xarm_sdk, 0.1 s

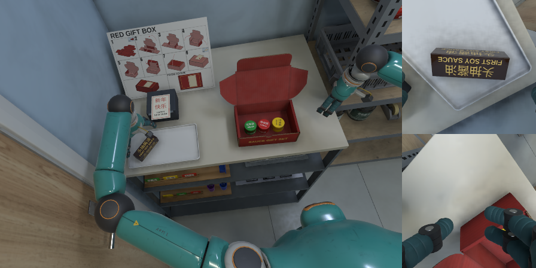R 522 -126 144, 8 18 -98, -78 63 5, 32, tips 0 -25 145, 12 24 147, -12 24 147. L 515 541 94, 8 9 -99, -79 61 -1, 126, tips 0 75 146, 12 -74 147, -12 -73 147. Base. Camera 42 249 929, 48 7 -87, -8 -99 -12
right.set_servo_cartesian([522.2, -125.8, 144.3, 177.0, 10.8, -129.4])
right.set_gripper_position(214)
right.move_thumb(0.0, -25.0, 145.4)
right.move_index(11.5, 23.9, 146.7)
right.move_middle(-11.5, 23.8, 146.8)
left.set_servo_cartesian([515.2, 541.0, 94.1, -179.7, 6.8, -127.8])
left.set_gripper_position(850)
left.move_thumb(0.0, 74.7, 145.5)
left.move_index(11.5, -73.6, 146.8)
left.move_middle(-11.5, -73.2, 146.8)
base.move(0.0, 0.0, 0.0)

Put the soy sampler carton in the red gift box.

right.set_servo_cartesian([522.3, -125.7, 143.9, 176.9, 10.8, -129.4])
right.set_gripper_position(215)
right.move_thumb(0.0, -25.3, 145.5)
right.move_index(11.5, 24.2, 146.8)
right.move_middle(-11.5, 24.2, 146.9)
left.set_servo_cartesian([514.7, 541.0, 91.6, -179.7, 6.8, -127.8])
left.move_thumb(0.0, 75.0, 145.6)
left.move_index(11.5, -73.5, 146.9)
left.move_middle(-11.5, -72.3, 146.6)
base.move(0.0, -0.1, 0.0)
